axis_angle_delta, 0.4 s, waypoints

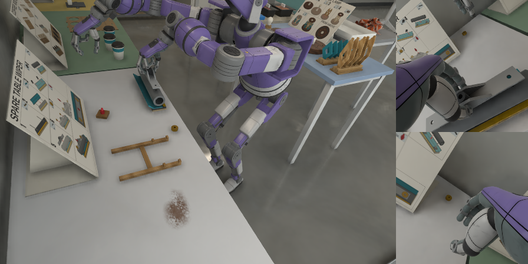R 655 -356 940, 0 0 -100, 95 -31 0, 37, tips 15 21 124, 24 73 125, 6 72 125, -10 40 66. L 484 -174 896, 0 -1 -100, -95 30 -1, 27, tips 15 -26 124, 24 -68 125, 6 -68 125, -10 -43 56. Base. Camera 1017 644 1428, -55 -51 -66, -74 66 11

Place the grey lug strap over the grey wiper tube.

right position: 0.0 0.0 0.0; gripper: 3.7; thumb: 0.0 0.0 0.0; middle: 0.0 0.0 0.0; ring: 0.0 0.0 0.0
left position: -0.4 0.2 -0.2; rotation: -0.74 -0.67 0.01 0.3; gripper: 1.2; thumb: 0.2 -2.1 -0.6; index: -0.1 1.1 -0.3; middle: 0.0 0.9 -0.3; ring: 0.0 0.0 0.0
base: 0.0 0.0 0.0
